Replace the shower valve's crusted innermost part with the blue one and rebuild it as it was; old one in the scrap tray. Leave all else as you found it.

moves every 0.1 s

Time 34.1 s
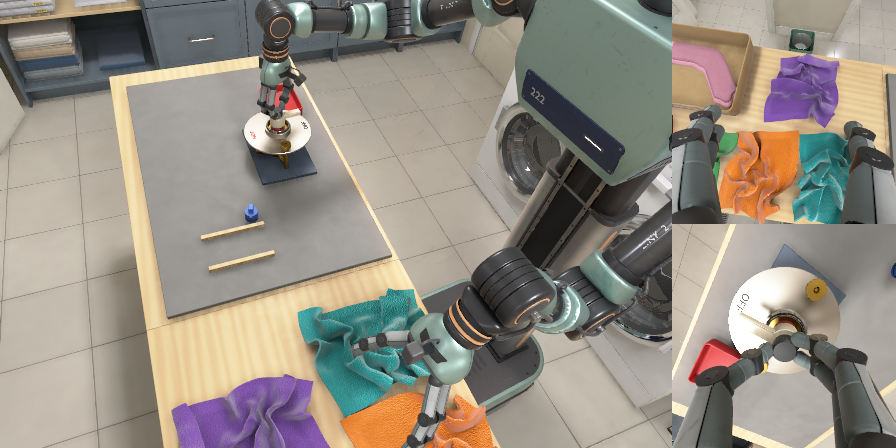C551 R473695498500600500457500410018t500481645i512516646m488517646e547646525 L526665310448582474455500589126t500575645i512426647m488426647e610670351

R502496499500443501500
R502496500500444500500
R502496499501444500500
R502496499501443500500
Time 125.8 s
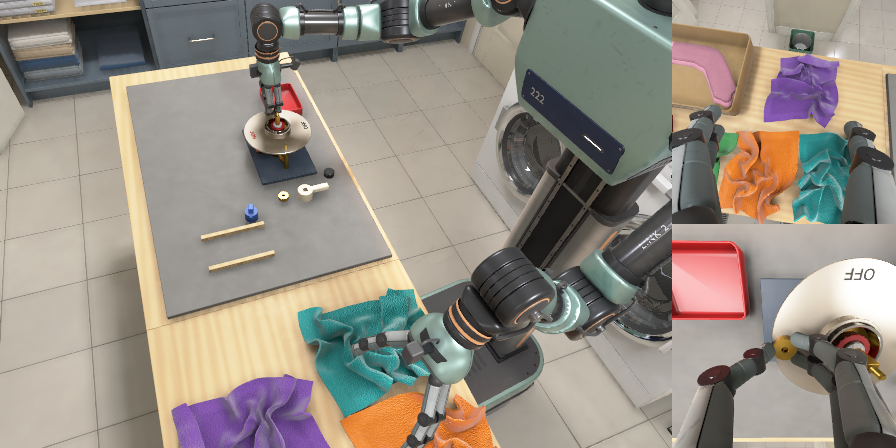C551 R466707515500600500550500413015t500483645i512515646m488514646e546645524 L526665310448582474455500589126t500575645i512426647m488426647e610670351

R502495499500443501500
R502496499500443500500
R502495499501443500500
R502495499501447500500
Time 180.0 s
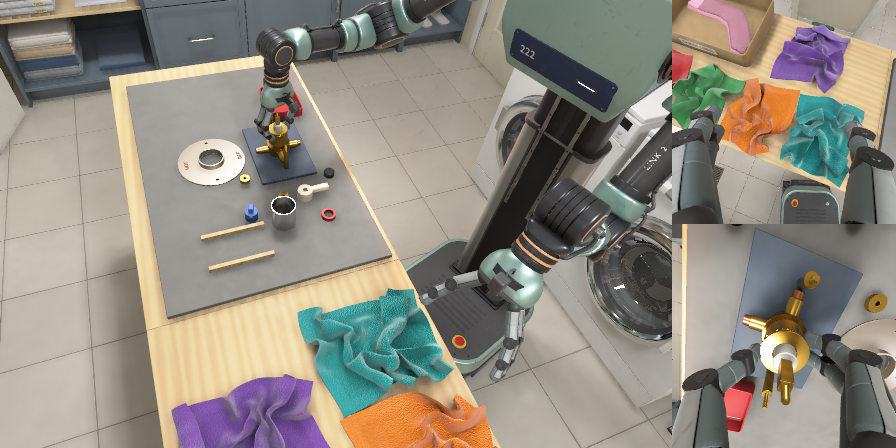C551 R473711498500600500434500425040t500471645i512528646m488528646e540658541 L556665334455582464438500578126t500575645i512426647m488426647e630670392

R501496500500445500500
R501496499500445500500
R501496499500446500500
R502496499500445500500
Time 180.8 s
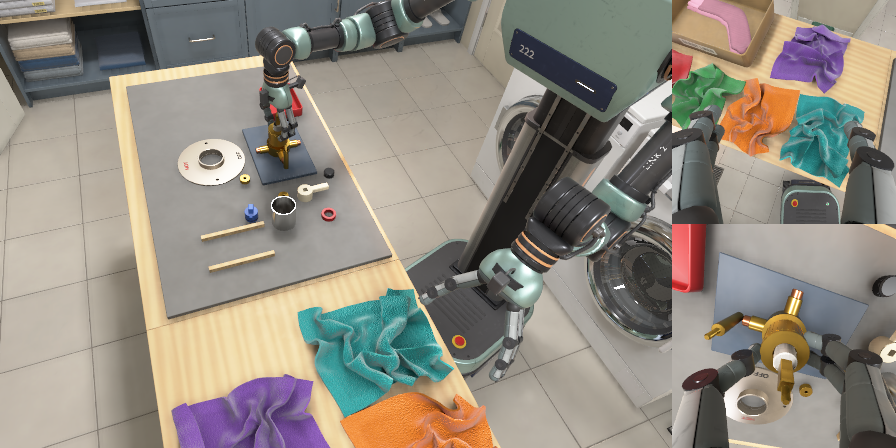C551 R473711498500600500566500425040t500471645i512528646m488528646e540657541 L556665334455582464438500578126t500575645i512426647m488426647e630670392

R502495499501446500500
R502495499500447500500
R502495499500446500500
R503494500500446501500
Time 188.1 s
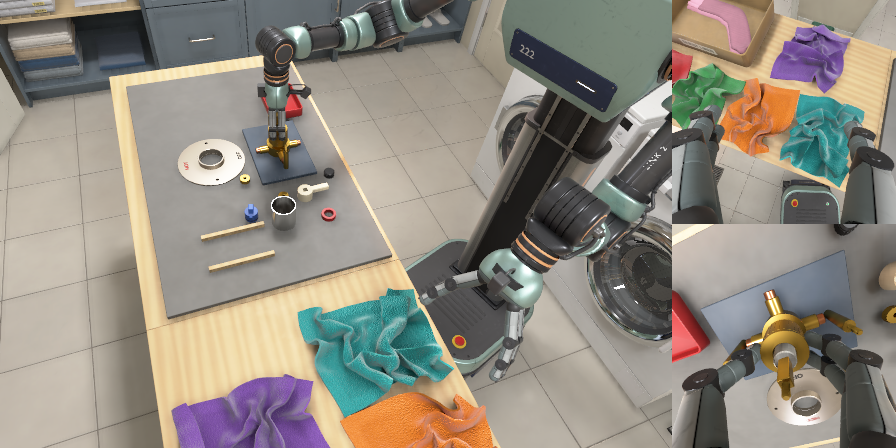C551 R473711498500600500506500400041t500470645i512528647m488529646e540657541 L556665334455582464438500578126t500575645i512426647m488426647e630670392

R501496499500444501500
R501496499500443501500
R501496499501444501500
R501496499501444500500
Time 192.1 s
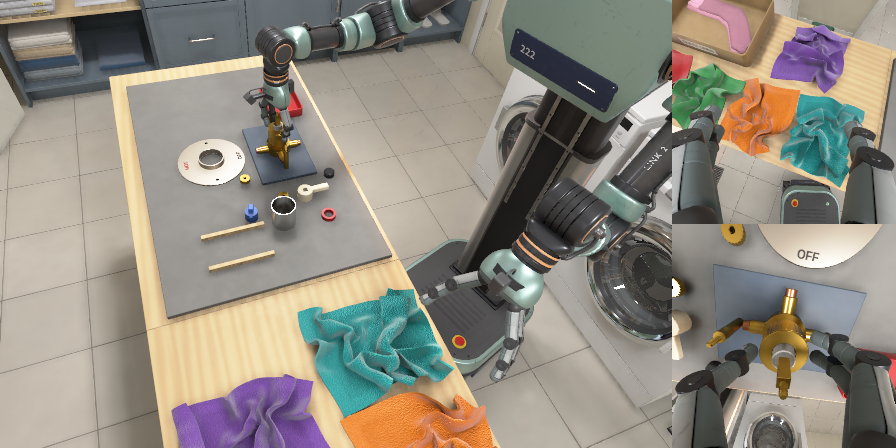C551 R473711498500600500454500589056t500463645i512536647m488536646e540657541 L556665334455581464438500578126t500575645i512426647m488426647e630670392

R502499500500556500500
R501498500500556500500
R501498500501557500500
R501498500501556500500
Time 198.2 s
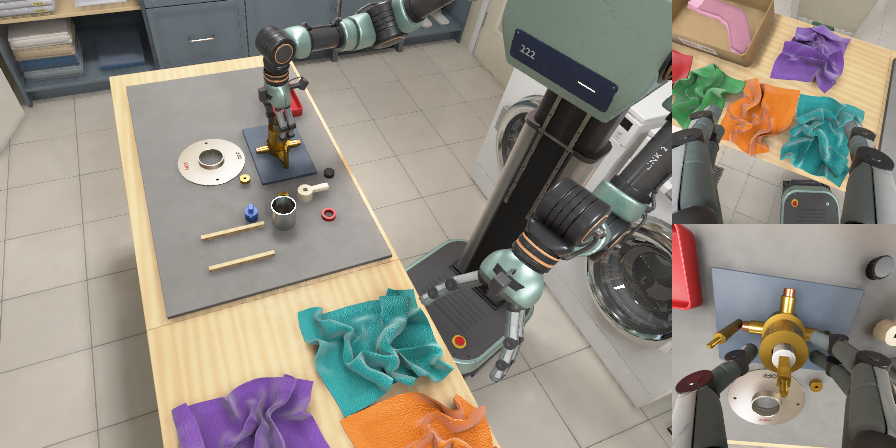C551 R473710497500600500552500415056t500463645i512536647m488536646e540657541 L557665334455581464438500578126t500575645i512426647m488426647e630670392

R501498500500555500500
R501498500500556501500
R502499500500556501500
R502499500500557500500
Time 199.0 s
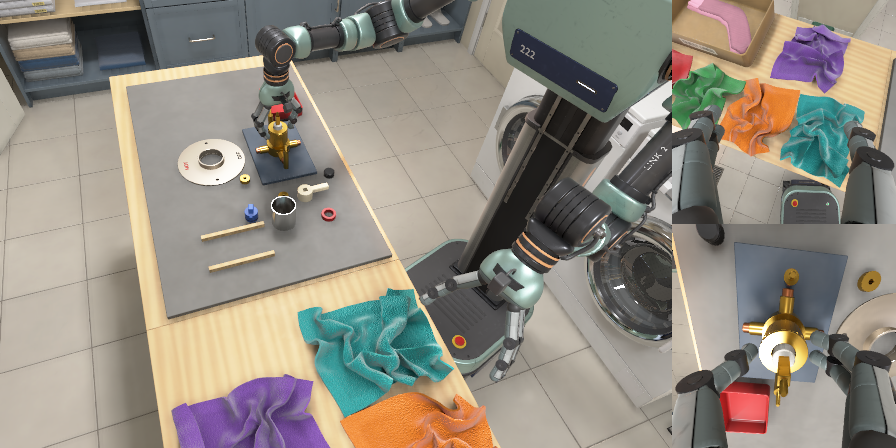C551 R473710497500600500409500460056t500463645i512536647m488536646e540657541 L556666334455581464438500578126t500575645i512426647m488426647e630670392

R502499501500556500500
R501499500500557500500
R501499500500557501500
R501498500500555501500
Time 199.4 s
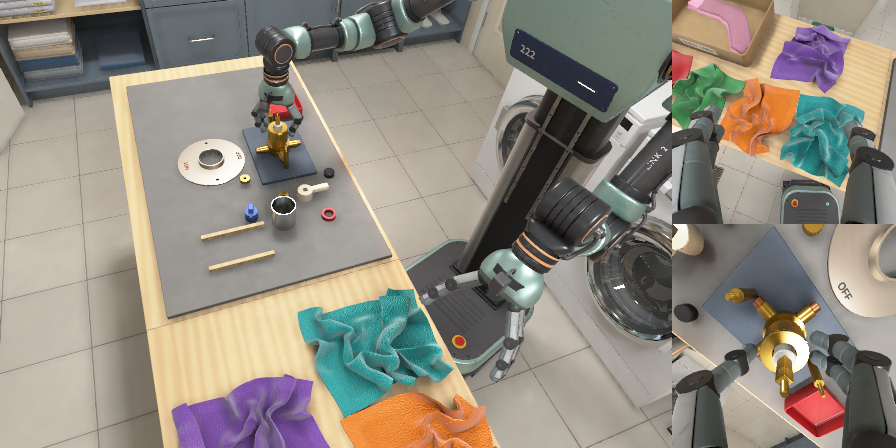C551 R473710497500600500407500537056t500463645i512536647m488536646e540657541 L556665334455581464438500578126t500575645i512426647m488426647e630670392

R502498501500556500500
R501498500500557500500
R501499500500558500500
R501499500500557500500
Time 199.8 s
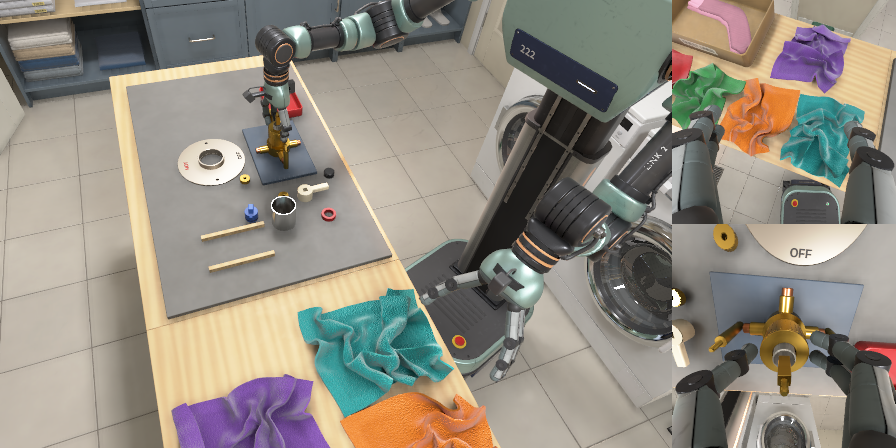C551 R473710497500600500462500593056t500463645i512536647m488536646e540657541 L557665334455581464438500578126t500575645i512426647m488426647e630670392

R502499500500556500500
R501498500500555500500
R501498500500557500500
R501498500500553500500
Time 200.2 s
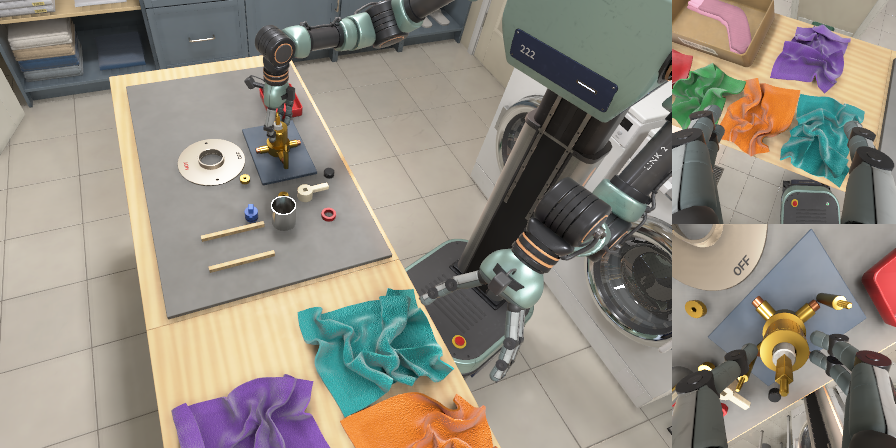C551 R473710497500600500540500592056t500463645i512536647m488536646e539657541 L557665334455581464438500578126t500575645i512426647m488426647e630670392

R502499500500535501500
hold
R501499501500502500500
R501498500
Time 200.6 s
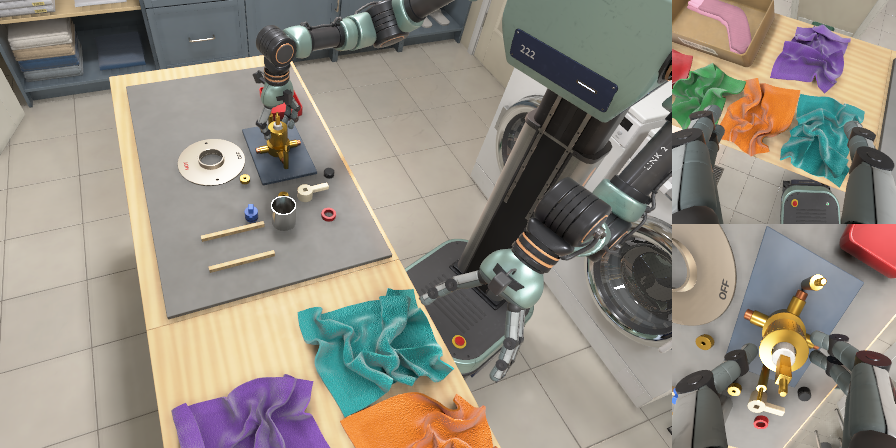C551 R473710497500600500566500575056t500463645i512536647m488536646e540657541 L557665334455581464438500578126t500575645i512426647m488426647e630670392

Rt500504500i500496500m500496500
Rt500505500i500495500m500495500
R501499500501499500500t500505500i500495500
R501499501500498500500t500505500i500495500m500495500
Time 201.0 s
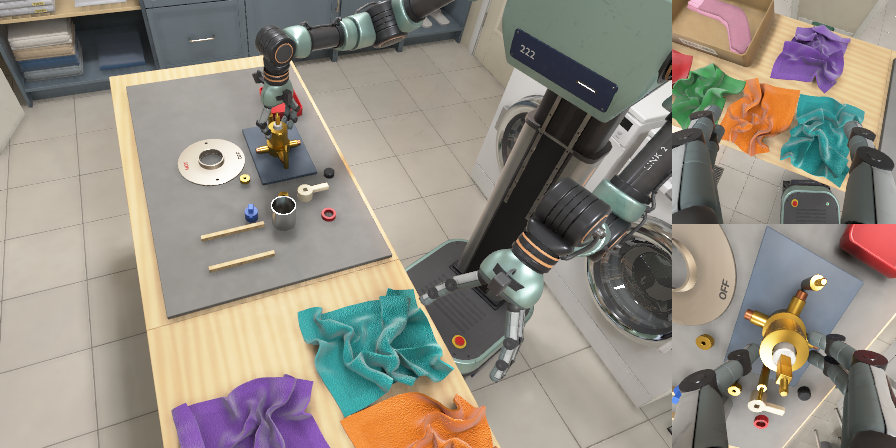C551 R473710497500600500566500575049t500466645i512533647m488532646e540657541 L556666334455582464438500578126t500575645i512426647m488426647e630670392

R501499500500498500500t500505500i500495500m500495500
R501499501500497500500t500499500i500495500m500495500
R501499500500495500500t500505499i500496499m500497499
R501499500500489500500t500517495i500488497m500489497
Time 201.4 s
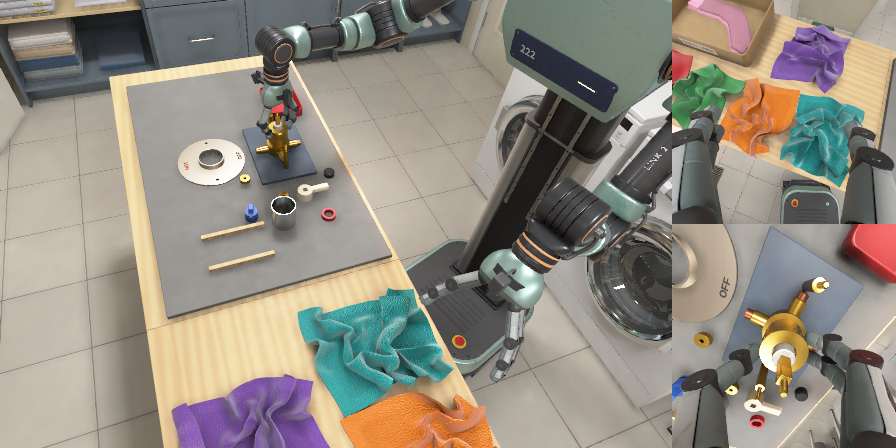C551 R473710498500600500563500578045t500467646i512530647m488530647e539657541 L557665334455581464438500578126t500575645i512426647m488426647e630670392

R501498500500481500500t500528490i500481494m500481494
R501498500500466500500t500529489i500479493m500479494
R501498500500452501500t500529489i500478493m500478493
R502497500500445501500t500528490m500478494
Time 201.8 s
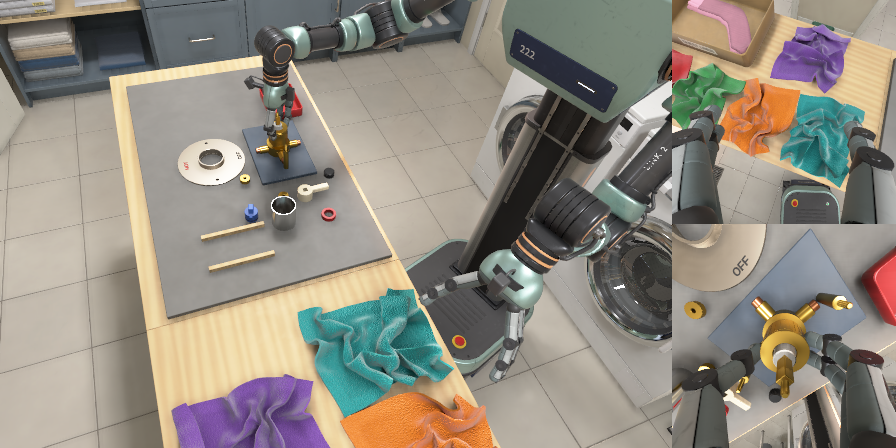C551 R473710497500600500522500598042t500470645i512529646m488529646e539657540 L556666334455582464438500578126t500575645i512426647m488426647e630670392

R501497501500443500500
R501497501500444500500
R501497500499443500500
R501497500499444500500
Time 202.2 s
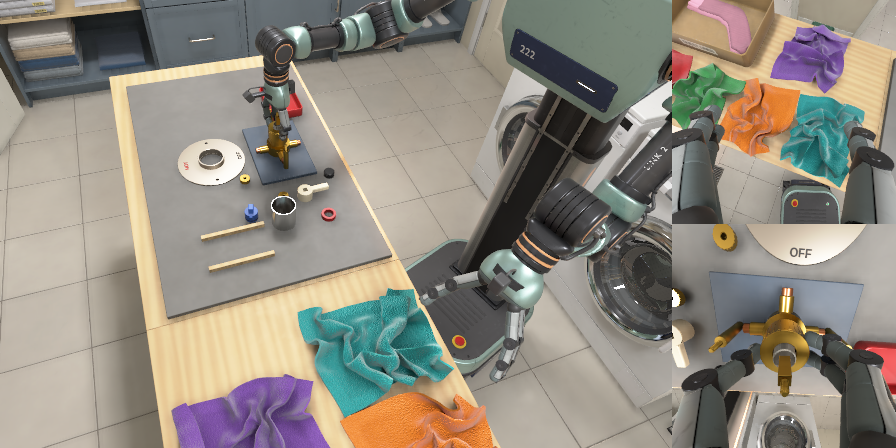C551 R473710497500600500453500588042t500470645i512529646m488528646e540657541 L556666334455582464438500578126t500575645i512426647m488426647e630670392

R501497500500444500500
R501497500500444500500
R501497500500444500500
R501496500499444500500
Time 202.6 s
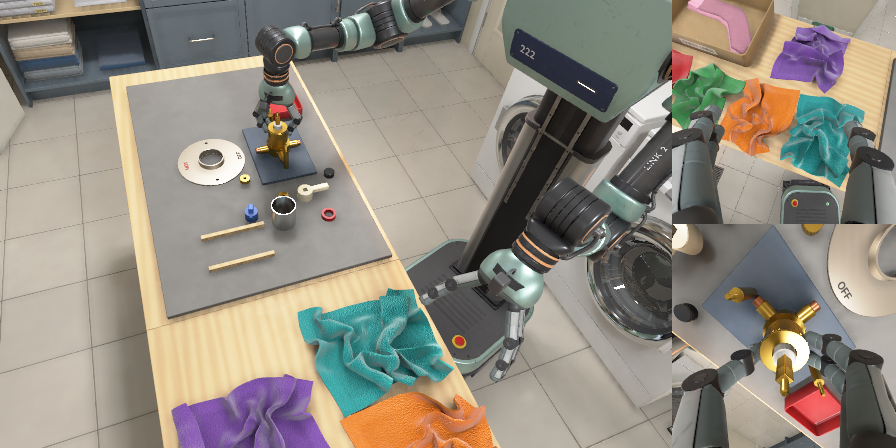C551 R473710498500600501402500518042t500470645i512528646m488528646e540657541 L556665334455582464438500578126t500575645i512426647m488426647e630670392

R501496500499443500500
R501496500500444500500
R501496500500443500500
R501496500500443500500
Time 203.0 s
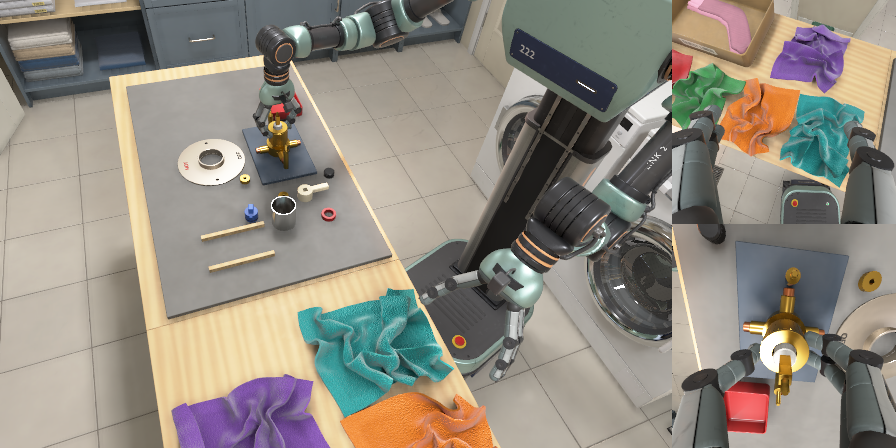C551 R473710498500600500419500441042t500470645i512528646m488528646e540657541 L556665334455582464438500578126t500575645i512426647m488426647e630670392

R501496500500444500500
R501496499500443500500
R501496499500443500500
R501496499500444500500
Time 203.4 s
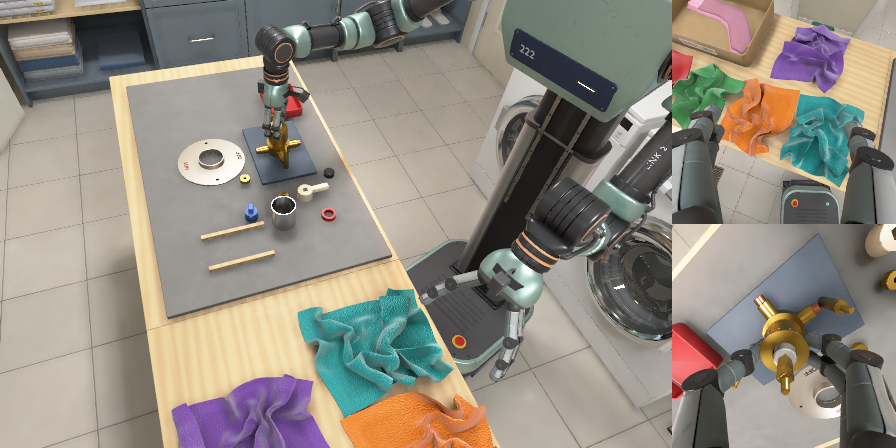C551 R473710498500600500477500403042t500470645i512528646m488528646e539657541 L556665334455581464438500578126t500575645i512426647m488426647e630670392

R501496499500444500500
R501495499500444500500
R501495499500443501500
R502495500500444501500
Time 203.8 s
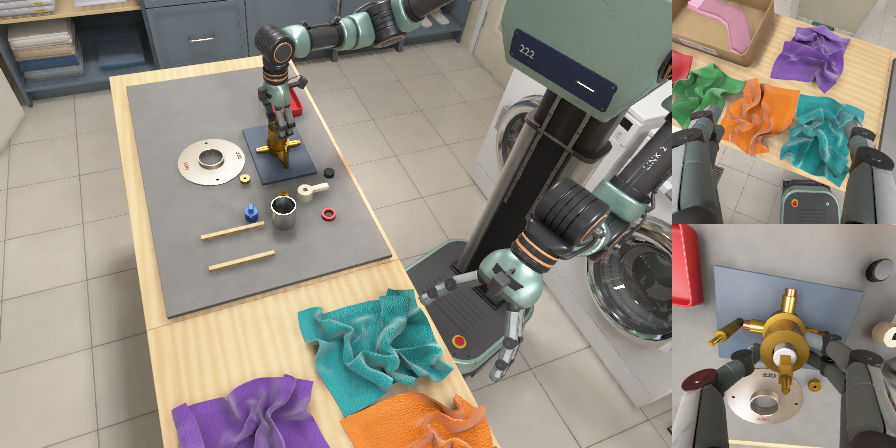C551 R473710498500600500563500422042t500470645i512529646m488528646e539657541 L556666334455582464438500578126t500575645i512426647m488426647e630670392

R502495500500444500500
R502495499500444500500
R502498500500444500500
R502499500500443500500
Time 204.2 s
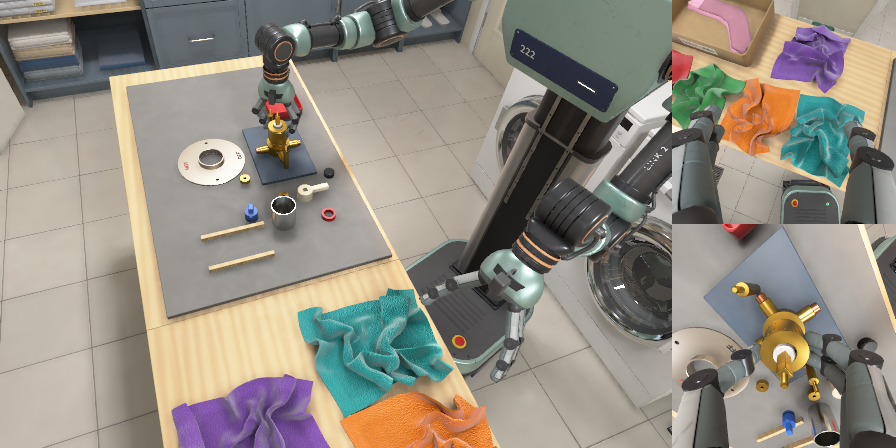C551 R473709497500600500600500491041t500470645i512529646m488529646e539657541 L557665334455581464438500578126t500575645i512426647m488426647e630670392

R501498501500447500500
R501498500500466500500
R502498500500487501500
R502498500
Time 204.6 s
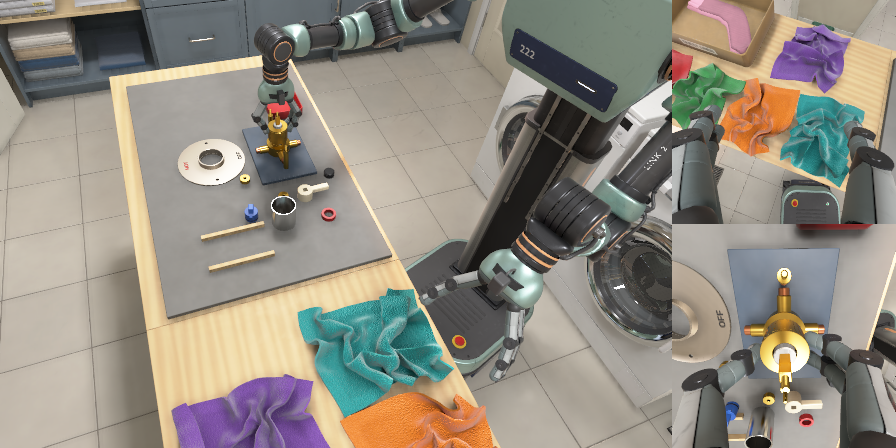C551 R473709497500600500592500540041t500470645i512529646m488529646e539657541 L556666334455582464438500578126t500575645i512426647m488426647e630670392

R502497500500500500500
hold
hold
R501486500
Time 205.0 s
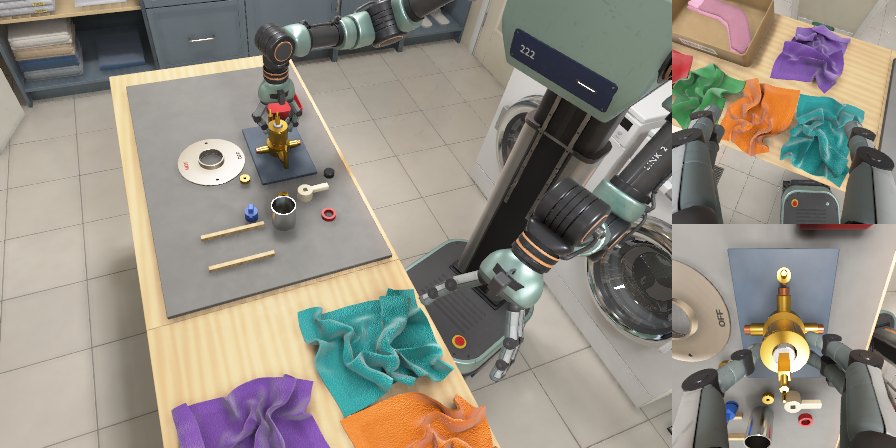C551 R473709497501600500592500540041t500470645i512529646m488529646e539657541 L556665334455582464438500578126t500575645i512426647m488426647e630670392

R501472500
R501459500
R502456501
R502456500
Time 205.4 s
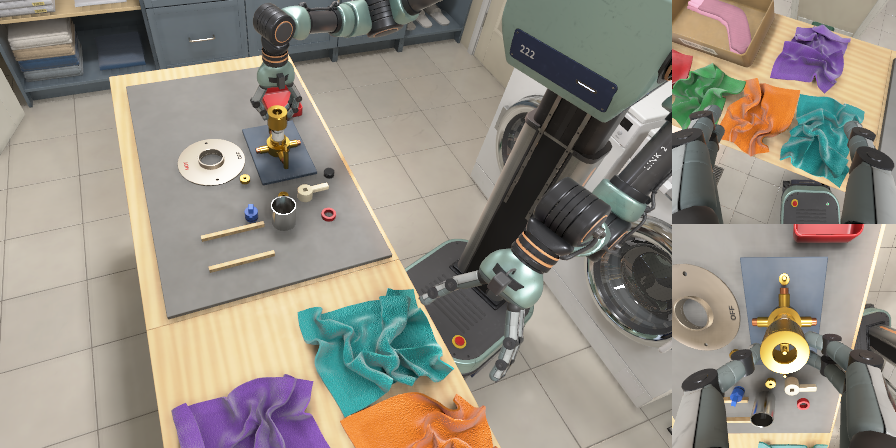C551 R473697497500600500592500540041t500470645i512529646m488529646e536651544 L556665334455581464438500578126t500575645i512426647m488426647e630670392

R503460499500501500500
R508469496500505500500
R515481492500510500500
R524496486500517500500
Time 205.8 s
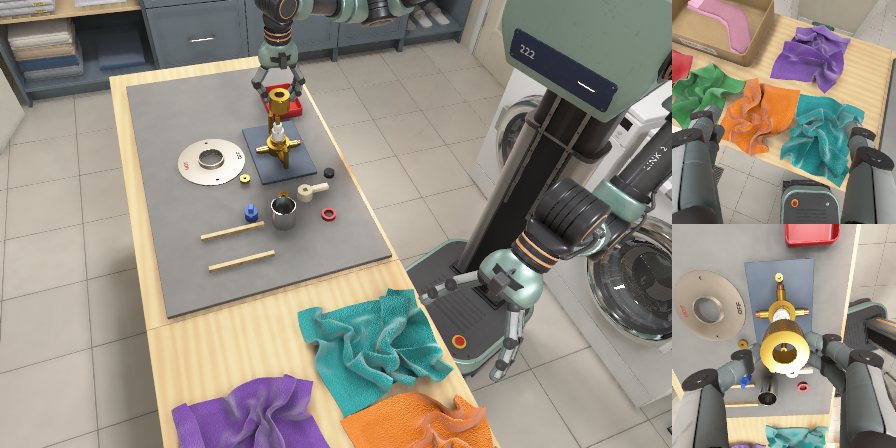C551 R474684496500600500594500535041t500470645i512529646m488529646e533647546 L556666334455582464438500578126t500575645i512426647m488426647e630670392

R531508480500523500500
R538524472500527500500
R540537466500529500500
R539544459500529500500
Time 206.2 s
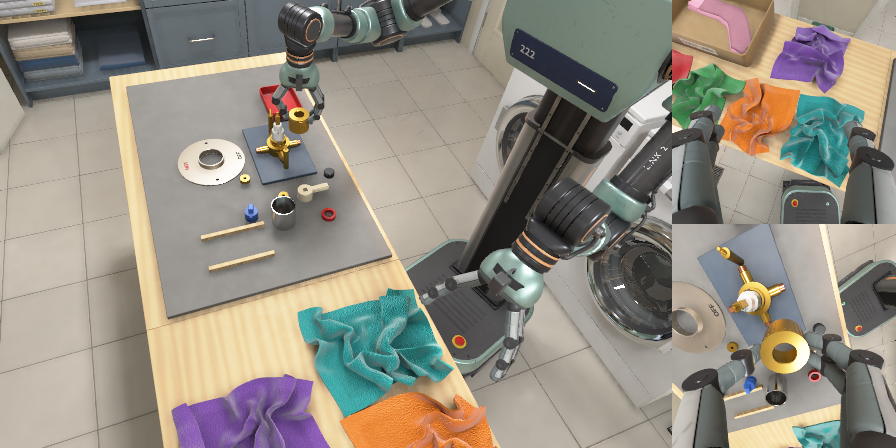C551 R489692485500600500600500498041t500470645i512529646m488529646e541659540 L557665334455581464438500578126t500575645i512426647m488426647e630670392

R538546453500530499500
R533538448500529500500
R526528445500529500500
R519519442500530500500
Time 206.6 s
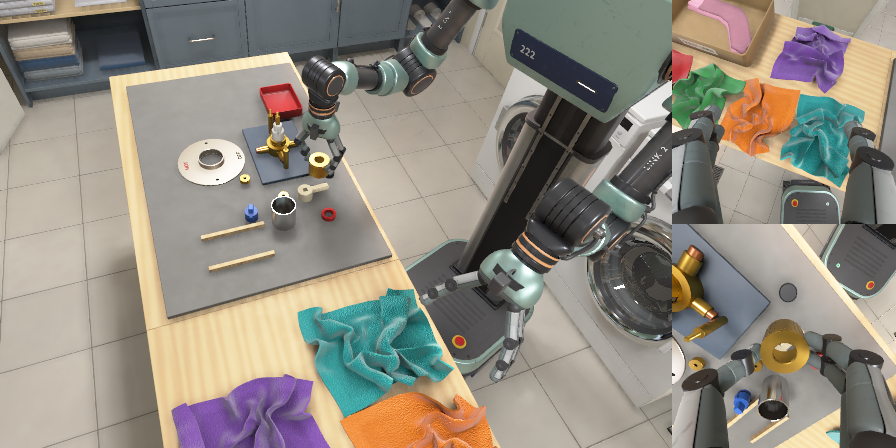C551 R501709464500600500590500457041t500470645i512529646m488529646e559675514 L557665334455582464438500578126t500575645i512426647m488426647e630670392

R513514441500530500500
R506510442500529501500
R500508448500528501500
R496506454500528500500
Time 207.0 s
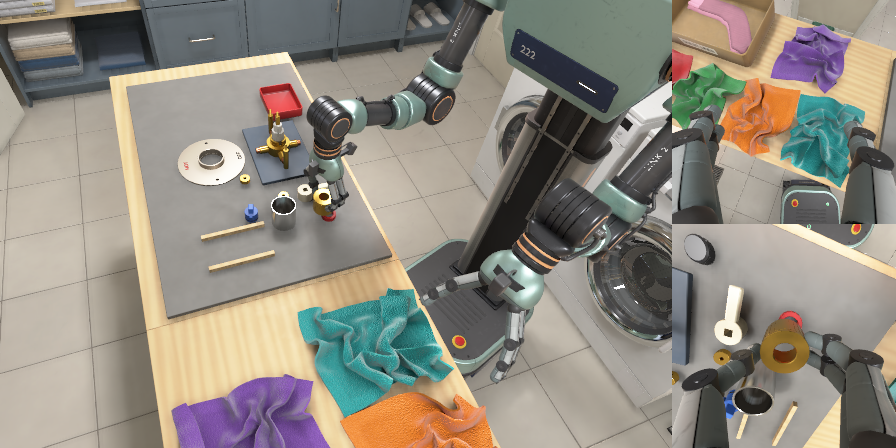C551 R504715440500600501564500423041t500470645i512529646m488529646e564674488 L557666334455582464438500578126t500575645i512426647m488426647e630670392

R495505461499526500500
R495504471499520501500
R496503480499514501500
R498502489500508500500
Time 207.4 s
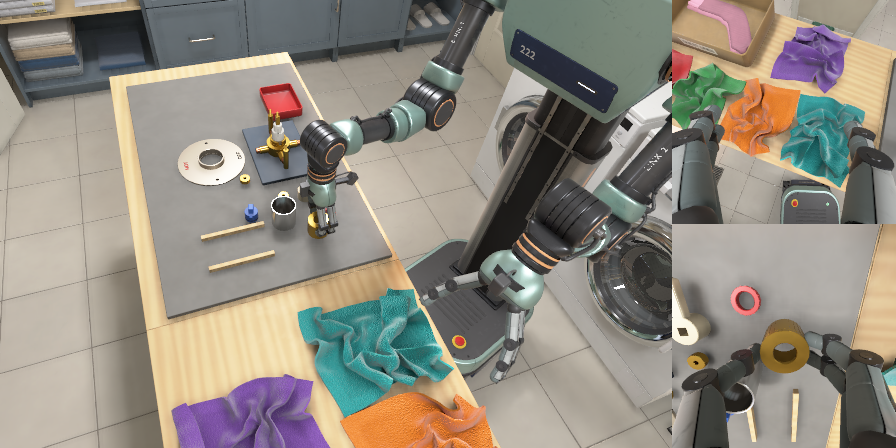C551 R501717427500600500538500408041t500470645i512529646m488529646e562669478 L557666334455582464438500578126t500575645i512426647m488426647e630670392

R500502497500503500500
R500501501
R501501502
R501501501
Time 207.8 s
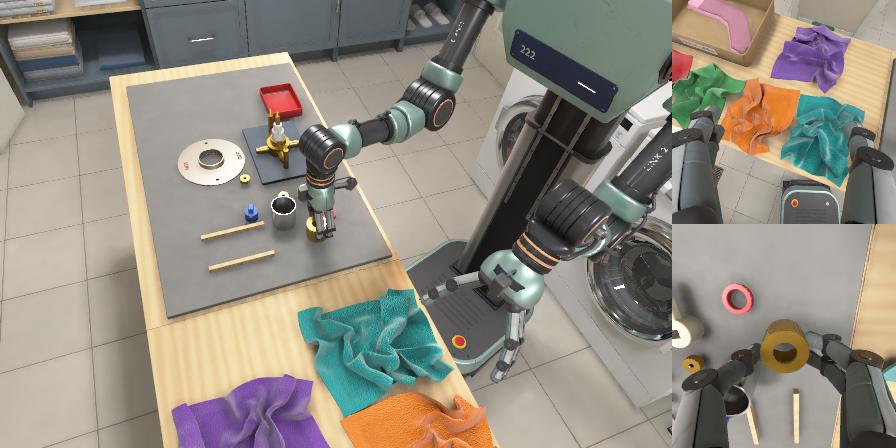C551 R501719426500600500536500407041t500470645i512529646m488529646e561669477 L557666334455582464438500578126t500575645i512426647m488426647e630670392

R501501501
R501500501
R501500501
hold
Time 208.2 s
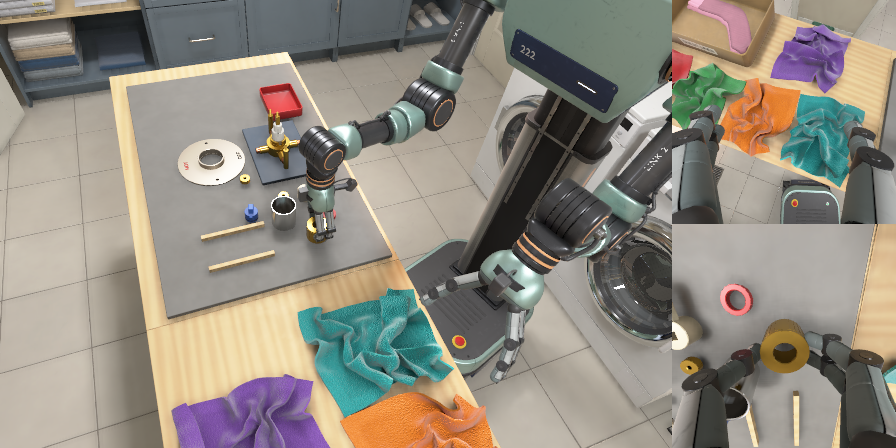C551 R501720426500600500536500407041t500470645i512529646m488529646e561669477 L557666334455582464438500578126t500575645i512426647m488426647e630670392

R501499501
R501499501m500478492
hold
R500499501
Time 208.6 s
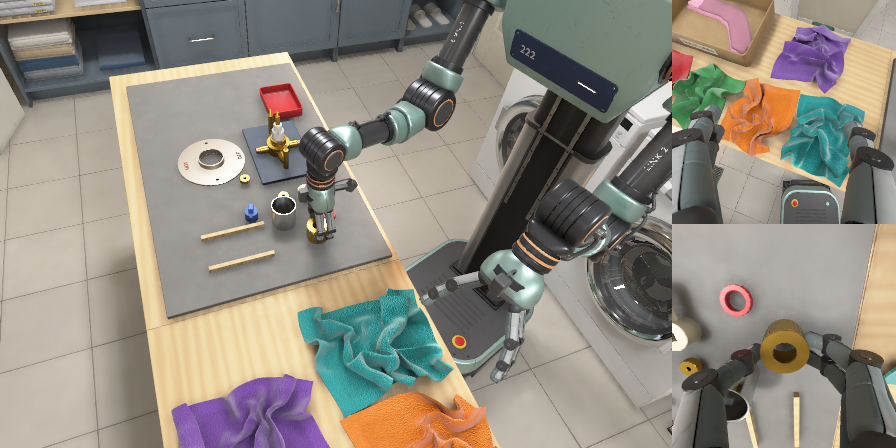C551 R501720426500600500536500407041t500470645i512529646m488528646e561669477 L557666334455582464438500578126t500575645i512426647m488426647e630670392

R500499500
R500499500
R501499501
R501499501
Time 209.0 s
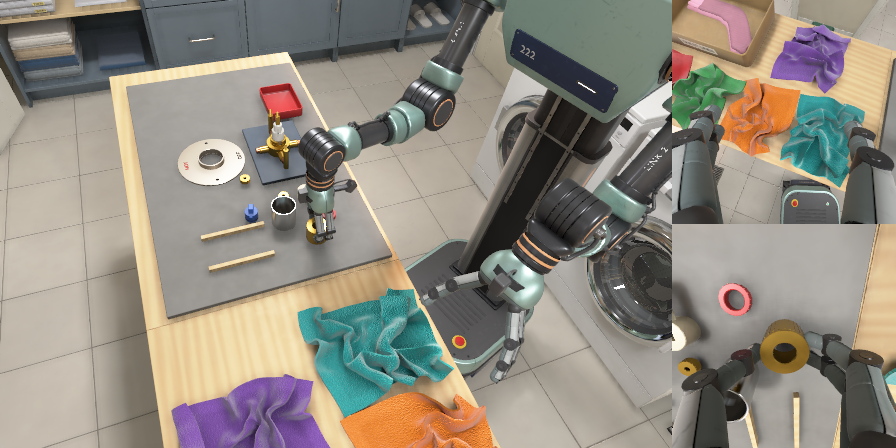C551 R501720426500600500536500407041t500470645i512529646m488528646e561669477 L557666334455582464438500578126t500575645i512426647m488426647e630670392

R501499501
hold
R501499501
hold
R501499501
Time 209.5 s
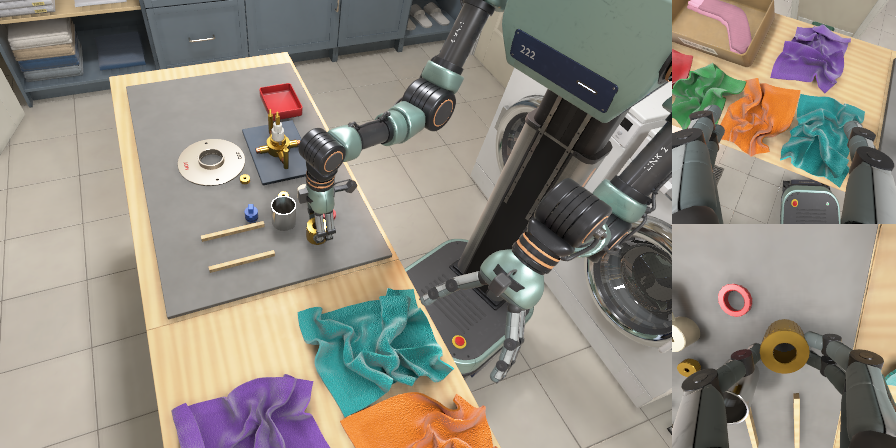C551 R501721426500600500536500407041t500470645i512529646m488528646e561669477 L557666334455582464438500578126t500575645i512426647m488426647e630670392

hold
hold
hold
R501499500
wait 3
R501499501
hold
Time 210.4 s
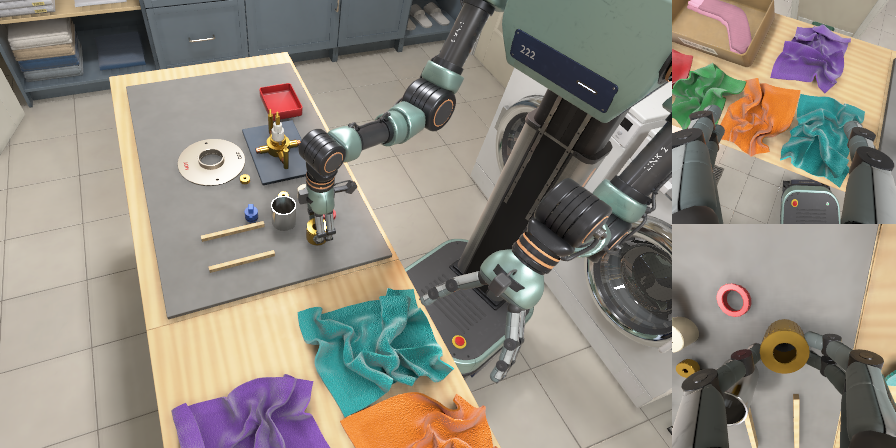C551 R501721426500600500536500407041t500470645i512529646m488528646e561669477 L557666334455582464438500578126t500575645i512426647m488426647e630670392

hold
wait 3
R500499501
R500501501
R501502501
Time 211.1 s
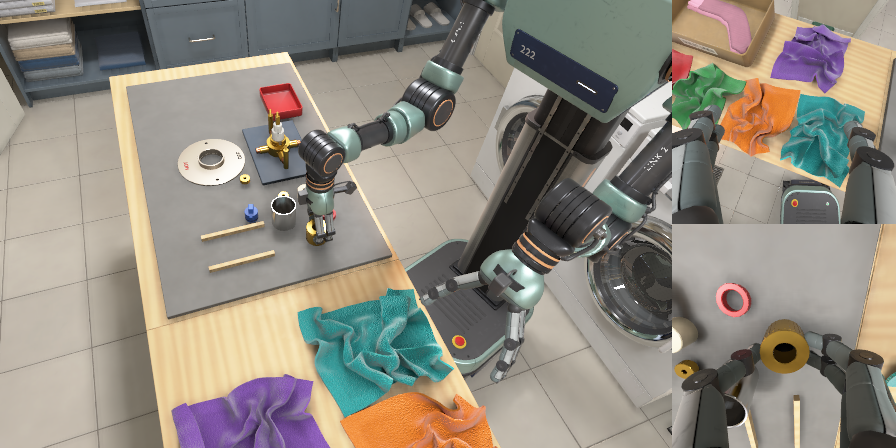C551 R501722426500600500536500407041t500470645i512529646m488528646e561669477 L557666334455582464438500578126t500575645i512426647m488426647e630670392

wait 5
R500499501
hold
hold
hold
R500500500t500514496i500488497m500489497
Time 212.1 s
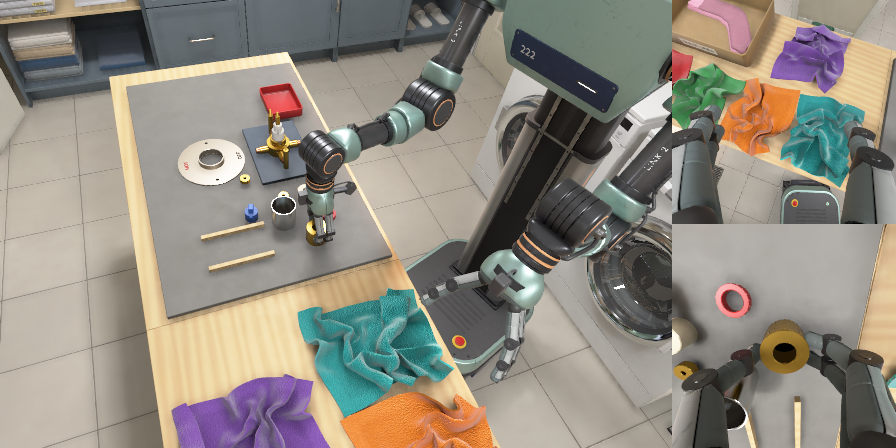C551 R501722426500600500536500407041t500470645i512528646m488528646e561669478 L557666334455581464438500578126t500575645i512426647m488426647e630670392

Rt500501500i500499500m500499500
R501500501t500499500i500501500m500501500
R501500501t500498500i500503500m500503500
R501499501t500497500i500504500m500504500
Rt500492500i500509500m500508500
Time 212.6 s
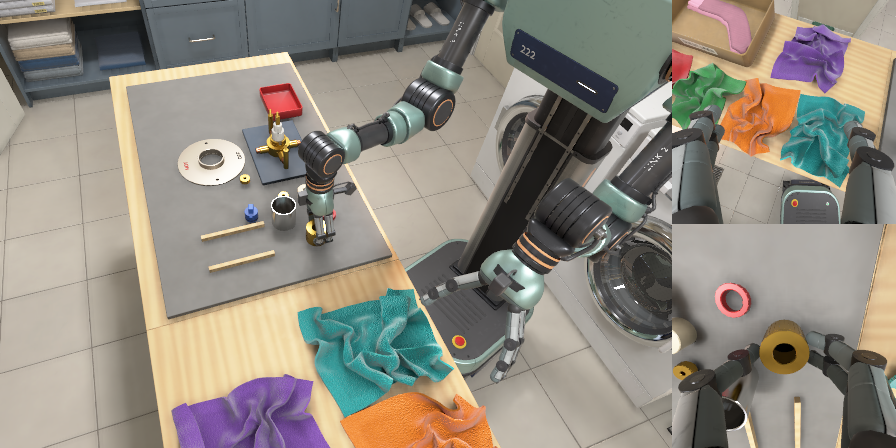C551 R501723426500600500536500407049t500466645i512532646m488532646e561669478 L557666334455582464438500578126t500575645i512426647m488426647e630670392

R501497501t500489500i500511500m500511500
R501496501t500492500
R501491501
R501487501
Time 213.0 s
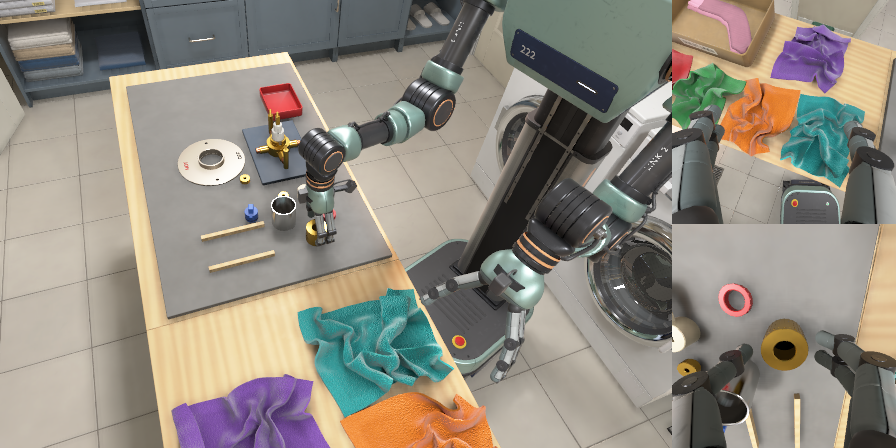C551 R501720426500600500536500407067t500457645i512542647m488542646e561669478 L557666334455581464438500578126t500575645i512426647m488426647e630670392

R500483500
R501482502
R503485508
R505489516
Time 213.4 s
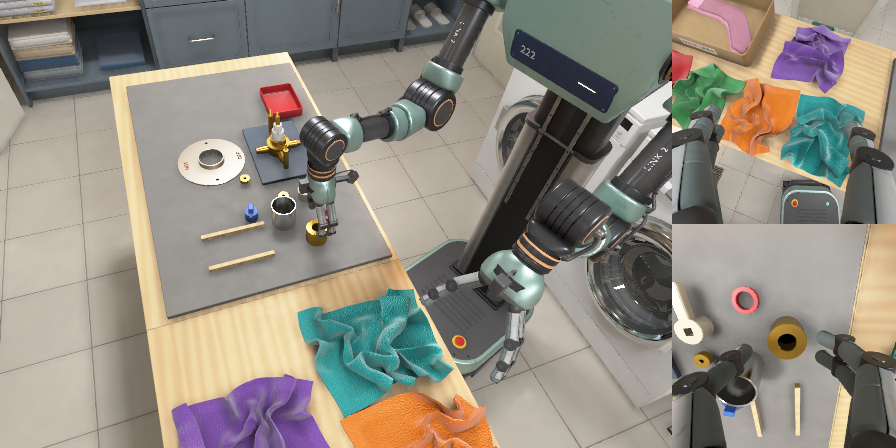C551 R502714428500600500536500407068t500457645i512542646m488542646e561669478 L557666334455582464438500578126t500575645i512426647m488426647e630670392

R506492527
R506494537
R506495546
R503494551
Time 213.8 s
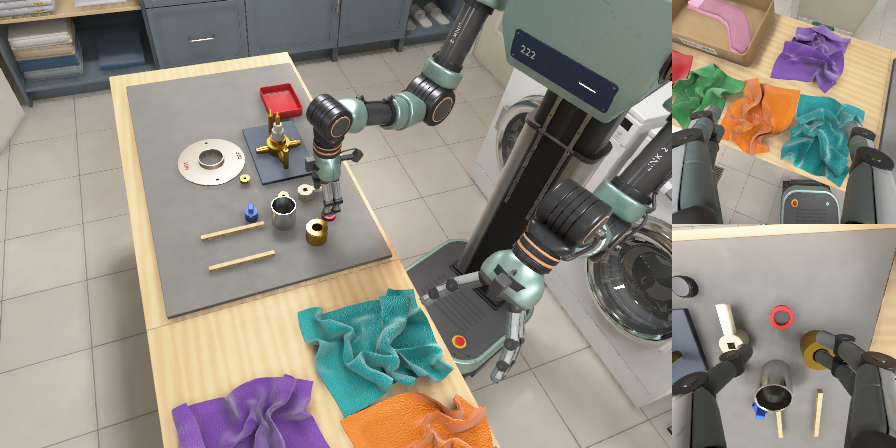C551 R504712441500600500536500407068t500457645i512542646m488542646e564674489 L557666334455581464438500578126t500575645i512426647m488426647e630670392

R499492556
R493490558
R486486559
R479482558
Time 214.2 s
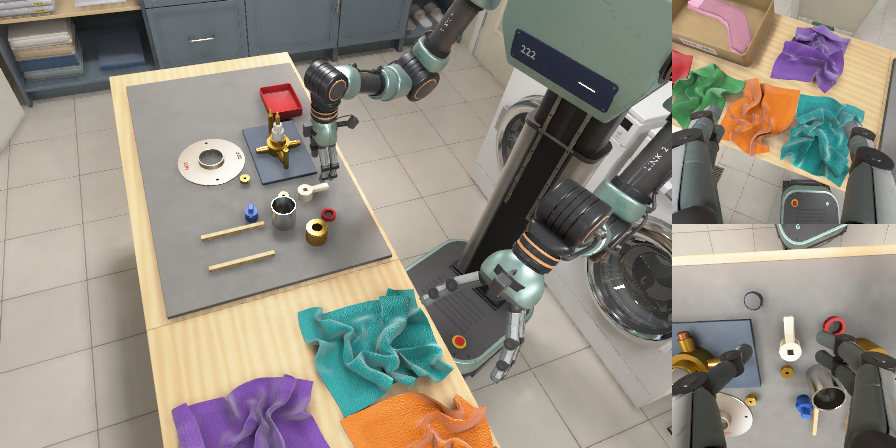C551 R500707467500600500536500407068t500457645i512542646m488542646e558675514 L557666334455581464438500578126t500575645i512426647m488426647e630670392

R472478555
R467477550
R464476543
R463476537
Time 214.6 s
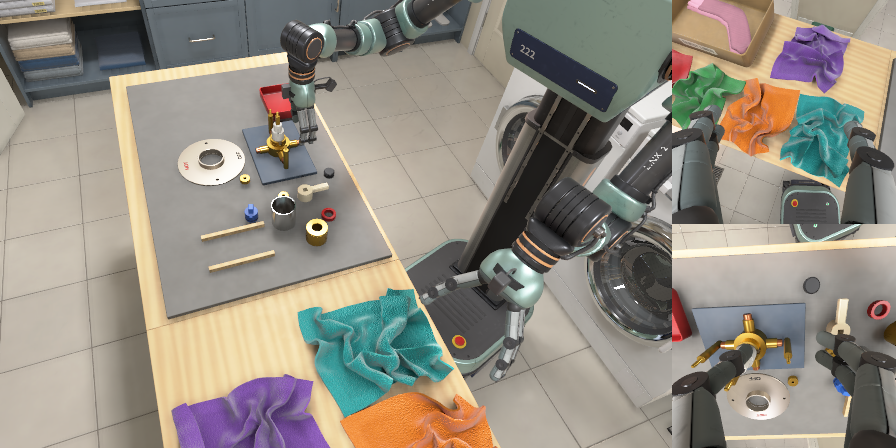C551 R486698487500600500536500407068t500457645i512542646m488542646e543661539 L556665334455581464438500578126t500575645i512426647m488426647e630670392

R465478530
R468480525
R476484517
R483487512
